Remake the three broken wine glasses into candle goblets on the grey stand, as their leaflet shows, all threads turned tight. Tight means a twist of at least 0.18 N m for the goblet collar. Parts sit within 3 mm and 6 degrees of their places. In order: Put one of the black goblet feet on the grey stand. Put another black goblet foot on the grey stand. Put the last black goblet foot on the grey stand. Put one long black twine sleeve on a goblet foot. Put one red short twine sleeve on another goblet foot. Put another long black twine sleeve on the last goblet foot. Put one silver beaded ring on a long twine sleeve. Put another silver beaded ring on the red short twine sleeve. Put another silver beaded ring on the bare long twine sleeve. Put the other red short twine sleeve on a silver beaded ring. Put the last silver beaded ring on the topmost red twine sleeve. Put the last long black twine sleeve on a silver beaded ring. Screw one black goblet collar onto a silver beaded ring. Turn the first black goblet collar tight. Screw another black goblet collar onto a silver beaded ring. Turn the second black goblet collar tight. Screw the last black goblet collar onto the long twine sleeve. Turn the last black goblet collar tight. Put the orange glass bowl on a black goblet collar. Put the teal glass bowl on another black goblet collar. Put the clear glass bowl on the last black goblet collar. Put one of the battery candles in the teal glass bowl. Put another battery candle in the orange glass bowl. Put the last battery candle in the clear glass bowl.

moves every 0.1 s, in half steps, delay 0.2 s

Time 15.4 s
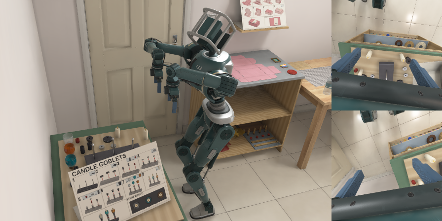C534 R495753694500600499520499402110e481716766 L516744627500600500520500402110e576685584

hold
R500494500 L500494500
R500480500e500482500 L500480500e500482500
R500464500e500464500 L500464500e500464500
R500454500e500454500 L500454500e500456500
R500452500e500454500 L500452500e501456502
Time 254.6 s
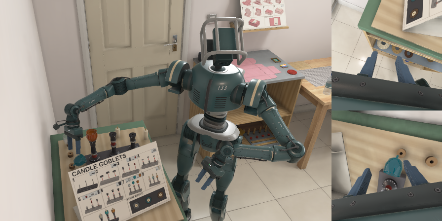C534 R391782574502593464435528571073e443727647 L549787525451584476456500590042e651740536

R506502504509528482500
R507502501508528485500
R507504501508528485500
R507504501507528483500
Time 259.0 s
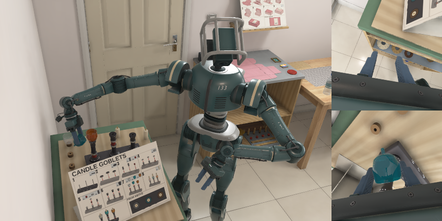C534 R398774590531588465517531594057e442724654 L549787525451584476456500590042e651740536

R535446545496522473500
R540446541495524471500
R546448536495524471500
R557456522495524471500
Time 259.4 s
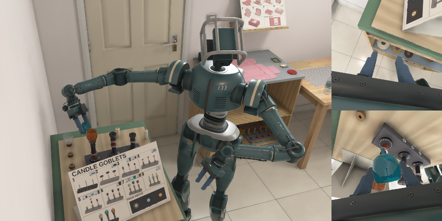C534 R404763599541581458536528589057e443720666 L549787525451584476456500590042e651740536

R567462506495522471500
R572474488495522471500
R574486474495524471500
R570496462495524471500
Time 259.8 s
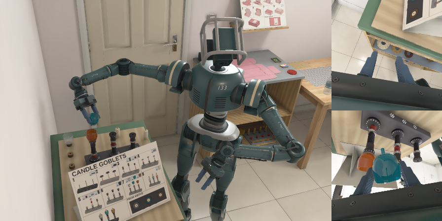C534 R416753604549570447557521580057e447712682 L549787525451584476456500590042e651740536

R566502457496524473500
R564504454496524473500
R560504458496522473500
R536504474497514484500
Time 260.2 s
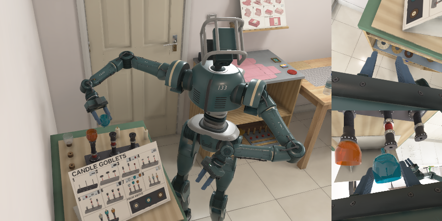C534 R432751597552557437573509568057e450705689 L549787525451584476456500590042e651740536

R512502492
hold
R500500500
R500502500
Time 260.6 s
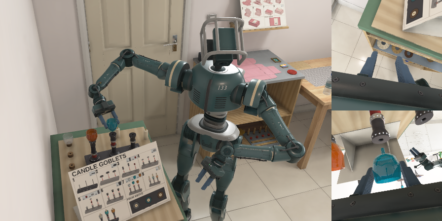C534 R440752591551550430581500559057e451703690 L549787525451584476456500590042e651740536

R500508500
R499516503
R499516503
R498516501
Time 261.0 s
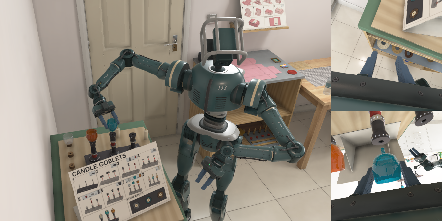C534 R440753591551550430581500559057e451704690 L549787525451584476456500590042e651740536

R500516500
R500516500
R500510500
hold
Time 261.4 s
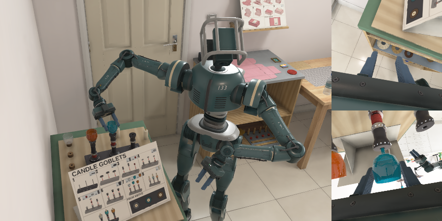C534 R440757592551549430581500559057e451705689 L549787525451584476456500590042e651740536

hold
R500506500
R500510500
R500510500
R500506500500500500514
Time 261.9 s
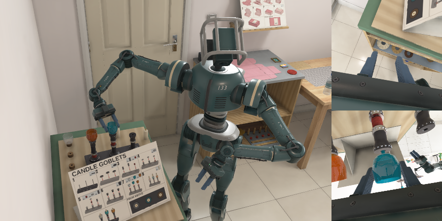C534 R440758592551550430581500559057e451705689 L549787525451584476456500590042e651740536

R500504500
hold
hold
hold
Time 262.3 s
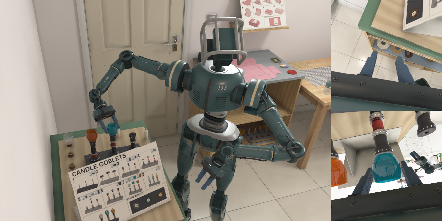C534 R440760592551550430581500559065e450705689 L549787525451584476456500590042e651740536

hold
R500472500
R498444501503500501500
R496432506510496506500
R491434513517490512500e502500504
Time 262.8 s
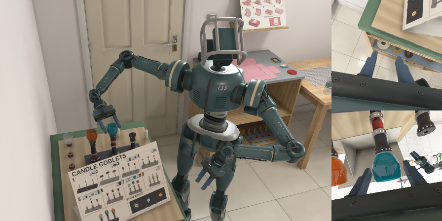C534 R440756592551550430581500559071e451704690 L549787525451584476456500590042e651740536

R473450522524488517500
R457470527525488519500
R448498530526488521500
R441518530526486523500
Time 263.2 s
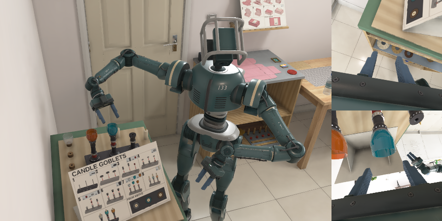C534 R436743595550564442576500565071e450705689 L549787525451584476456500590042e651740536

R440532527525486524500
R441540526525486524500
R443544525525486525500
R444546522524486526500
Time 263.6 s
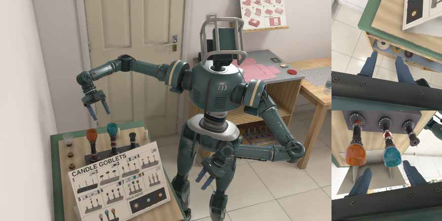C534 R425746601543580458570500571071e447710683 L549787525451584476456500590042e651740536

R444546522522486527500
R444546522522484527500
R444548522523484529500
R443546520521486530500
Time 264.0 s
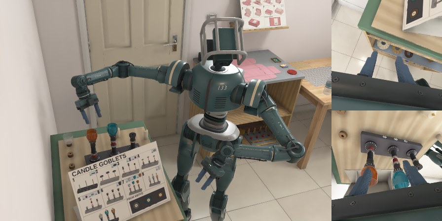C534 R410757607527594479562500578071e444717673 L549787525451584476456500590042e651740536

R443546520519486531500
R443546520519486531500
R441546521519484531500
R441544521517484532500
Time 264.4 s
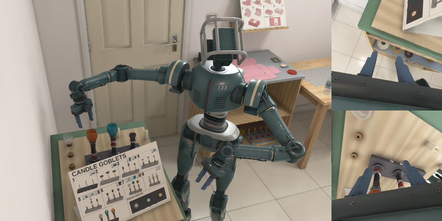C534 R399766611510599494555500584071e444719670 L549787525451584476456500590042e651740536

R442542519517486532500
R442540519516486532500
R442540519515486531500
R442540519515486531500
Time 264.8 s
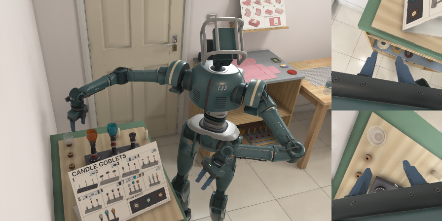C534 R387775615486599507545500589071e443722668 L549787525451584476456500590042e651740536

R445538515512486530500
R453532514509488529500
R467524509506492522500
R479514508504494513500
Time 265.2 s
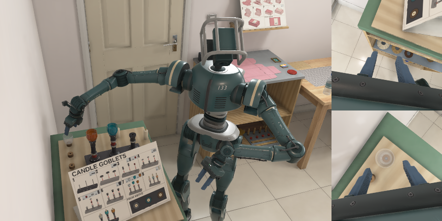C534 R374784619463592515536499593071e444724667 L549787525451584476456500590042e651740536

R488506503
hold
hold
hold
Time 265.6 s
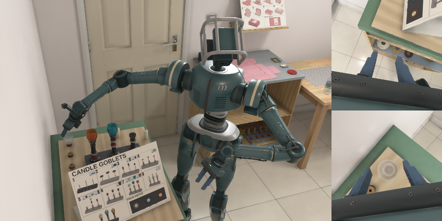C534 R369787621452587516532500595071e444726667 L549787525451584476456500590042e651740536

R500524500
R497548499
R498558496
R499552498
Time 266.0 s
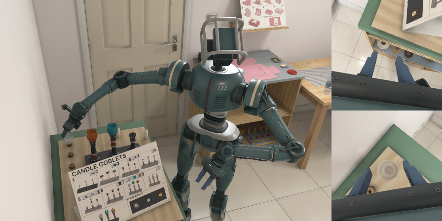C534 R368791620453587516532500595071e444726666 L549787525451584476456500590042e651740536

R501536502
R501520502
hold
hold
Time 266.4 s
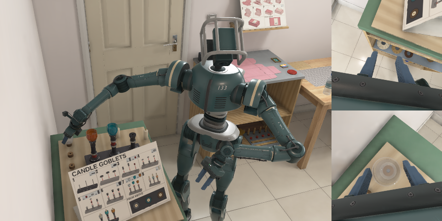C534 R368800620453587516532500595071e444731663 L549787525451584476456500590042e651740536

R500500500500500500482
hold
hold
hold
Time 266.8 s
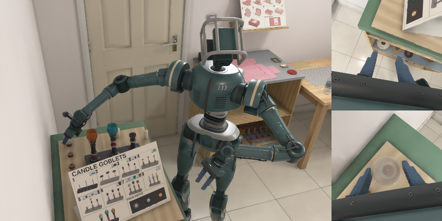C534 R368801620453587516532500595063e445731663 L549787525451584476456500590042e651740536

hold
hold
R500474500500500500495 L494500520
R499450498500498500500 L488498544
R501448493499486498500 L480496565
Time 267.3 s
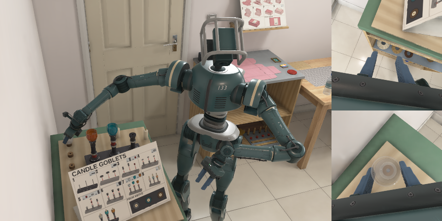C534 R368801620453587516532500595056e445731663 L549787525451584476456500590042e651740536

R503460488501472497500 L476498576500502500500
R504464485501466497500 L474498581501508502500
R503464483498466496500 L474496581501514502500
R503464483498466496500 L476496576500516500500
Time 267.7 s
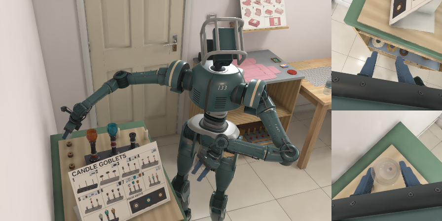C534 R369790618452587510518499598056e444727667 L544786540451584477458500591042e646745535

R503464483499466498500 L480498565500514500500
R506464484501466497500 L486500549500510500500
R506464484501466497500 L490498529500506500500e479504497
R504466485498470496500 L496498515e489498496
